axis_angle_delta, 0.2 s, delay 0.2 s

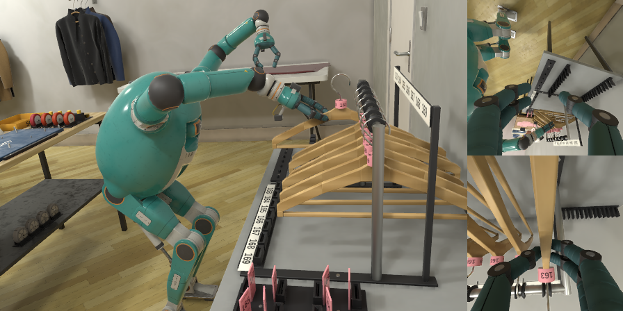R 666 -224 220, 84 7 -54, -7 100 1, 6, tips 0 -11 145, 12 12 146, -12 12 146. L 391 357 305, 16 -52 -84, 95 31 -1, 42, tips 0 30 145, 12 -29 147, -12 -29 146. Base. Camera 752 -1446 547, -28 90 -33, 96 26 -10

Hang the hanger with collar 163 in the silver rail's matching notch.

right position: 3.4 0.2 1.6; rotation: 0.65 -0.76 0.00 0.7; gripper: 0.0; thumb: 0.0 2.4 -1.3; index: 0.0 -2.1 -1.0; middle: 0.0 -2.3 -1.2
left position: 0.0 0.0 0.0; gripper: 4.1; thumb: 0.0 0.0 0.0; index: 0.0 0.1 0.0; middle: 0.0 0.0 0.0
base: 0.0 0.0 0.0
